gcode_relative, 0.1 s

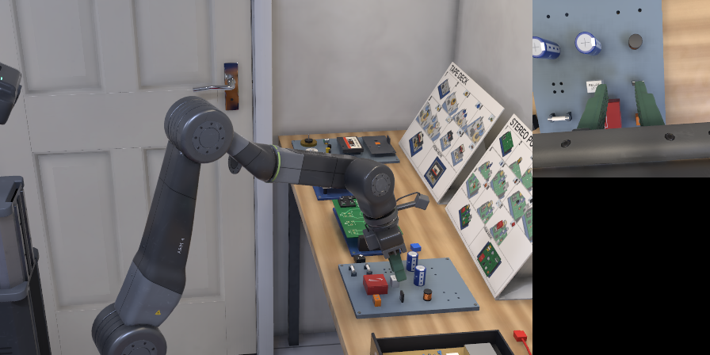R 616 129 872, 31 0 -95, 0 -100 0, 30. Base. Camera 201 -1219 1728, 9 90 -42, 99 -11 -1

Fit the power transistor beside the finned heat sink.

G91 G1 X-1.1 Y-5.1 Z-5.6 A0.0 B0.9 C0.0 S30.2
